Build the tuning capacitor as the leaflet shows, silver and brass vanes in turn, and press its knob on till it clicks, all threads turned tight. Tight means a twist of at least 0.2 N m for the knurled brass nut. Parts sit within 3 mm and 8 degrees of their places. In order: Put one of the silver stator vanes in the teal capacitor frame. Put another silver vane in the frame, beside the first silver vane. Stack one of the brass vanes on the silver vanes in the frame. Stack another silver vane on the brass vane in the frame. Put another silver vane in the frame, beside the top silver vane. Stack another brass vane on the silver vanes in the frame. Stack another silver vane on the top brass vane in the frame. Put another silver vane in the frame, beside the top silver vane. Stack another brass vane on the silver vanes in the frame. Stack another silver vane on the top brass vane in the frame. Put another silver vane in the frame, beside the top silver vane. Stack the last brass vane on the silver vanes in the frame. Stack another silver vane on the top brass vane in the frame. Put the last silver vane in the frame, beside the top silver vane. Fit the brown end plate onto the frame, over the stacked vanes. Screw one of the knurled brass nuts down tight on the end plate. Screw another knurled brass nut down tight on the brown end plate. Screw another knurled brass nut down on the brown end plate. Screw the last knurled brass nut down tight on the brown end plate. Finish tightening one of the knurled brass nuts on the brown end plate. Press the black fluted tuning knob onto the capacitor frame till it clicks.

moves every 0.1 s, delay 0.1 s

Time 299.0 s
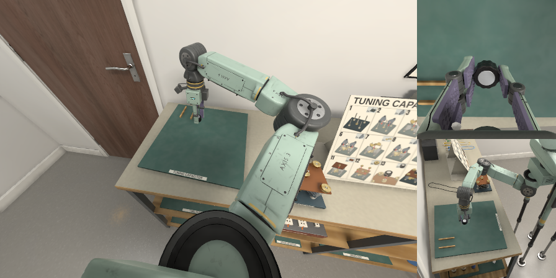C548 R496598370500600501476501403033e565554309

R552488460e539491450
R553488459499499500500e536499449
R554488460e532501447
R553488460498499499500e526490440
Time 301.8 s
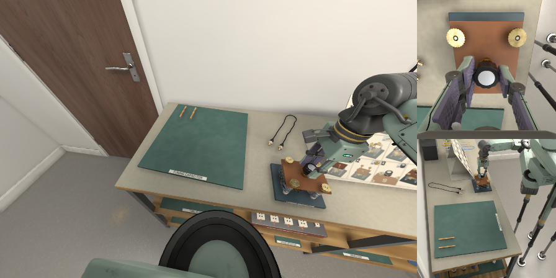C548 R580593304500600500480500402033e583549215

hold
R500504500
R499507500
R500508500
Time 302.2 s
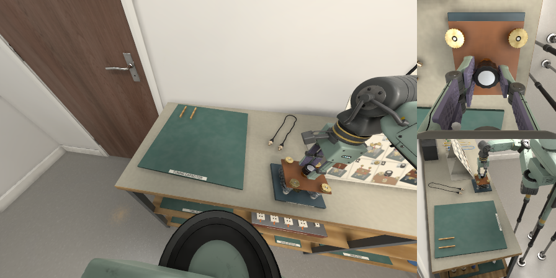C548 R580595304500600500480500402033e583549215

R500507500
R500507500
R500509500
hold
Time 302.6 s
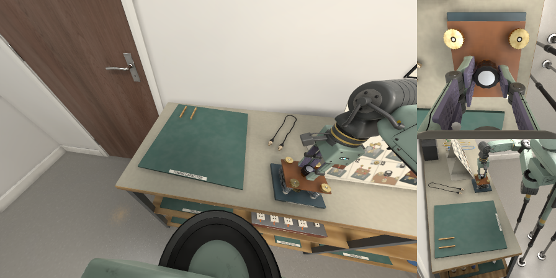C548 R581596304500600500480500402033e583550215

R499509500
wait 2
R499505500
R499501500
R499500500
R499499500
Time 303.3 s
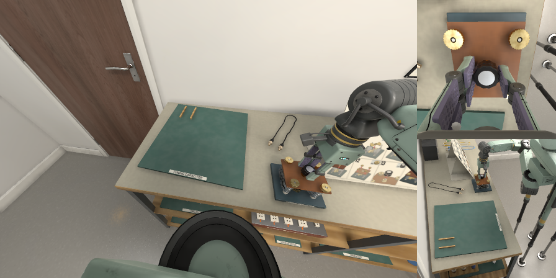C548 R580595304500600500480500402033e583550215

hold
hold
R499499500500499500513
hold
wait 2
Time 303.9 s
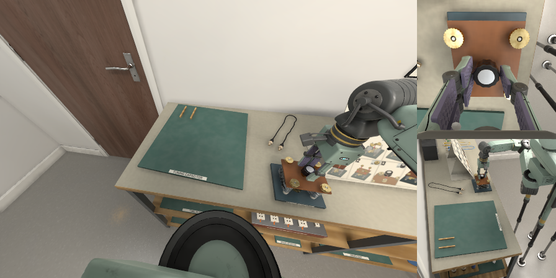C548 R580595304500600500481500402045e583550215

hold
hold
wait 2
R500490500500500500540
R500479500500500500540
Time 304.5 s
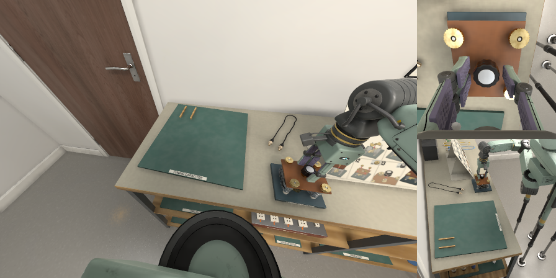C548 R580594304500600500481500402046e583549215

R500470498500500500540
R499466494500500500540
R498464488
R496467484
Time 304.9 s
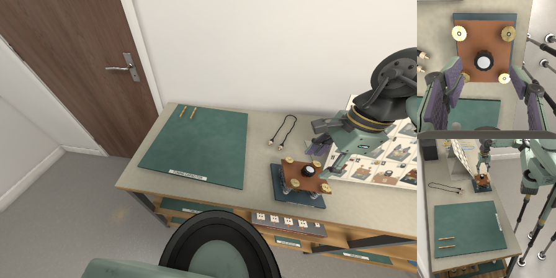C548 R580579301500600500481501402075e580544214

R496473482e494495491
R496480482e496500491
R496485484
R497488487
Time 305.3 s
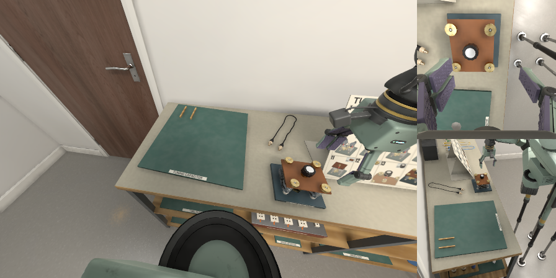C548 R578569294500600501481501402090e578543210

R498494493
hold
R500500500
hold
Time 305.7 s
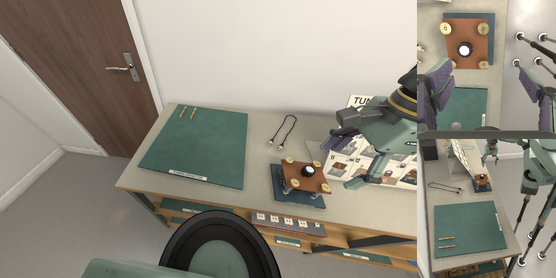C548 R577568292500600500481500402090e577542208

hold
hold
hold
hold
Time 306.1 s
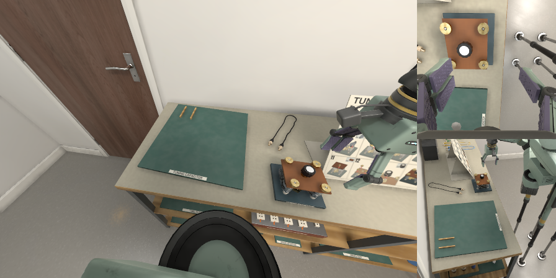C548 R577568292500600500481500402090e577542209

hold
hold
hold
hold
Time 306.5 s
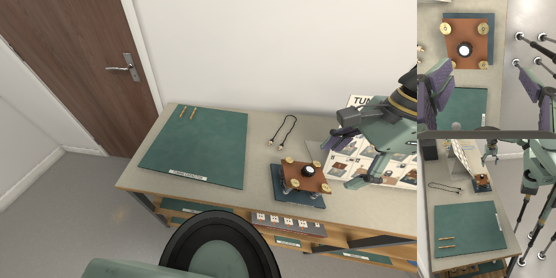C548 R577568292500600500481500402090e577542209

done
